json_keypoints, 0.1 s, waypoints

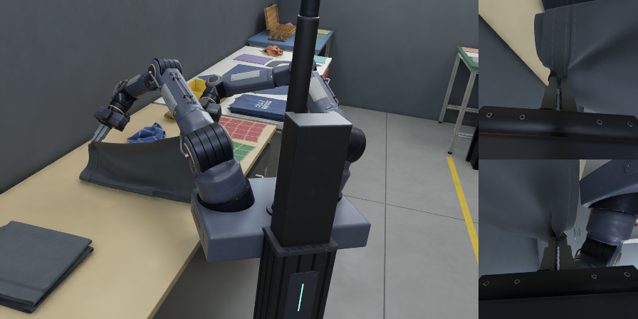R 328 193 1070, -76 48 -43, -54 -84 0, 3. L 524 506 962, -48 56 -67, -68 -72 -11, 4. Base. Camera -1063 466 1633, 87 -27 -42, -26 -96 8
{"right": {"points": [419.2, 134.8, 1121.6, 333.9, 202.5, 1069.8, 321.4, 182.9, 1069.9]}, "left": {"points": [582.4, 439.0, 1042.5, 516.2, 497.4, 960.3, 532.8, 515.0, 963.0]}, "base": [0.0, 0.0, 0.000]}

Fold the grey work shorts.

{"right": {"points": [394.0, 148.3, 1116.1, 306.4, 215.9, 1068.6, 295.7, 199.0, 1068.7]}, "left": {"points": [557.5, 451.5, 1034.9, 490.0, 513.9, 957.1, 503.9, 528.1, 958.9]}, "base": [-0.1, 0.1, 0.000]}
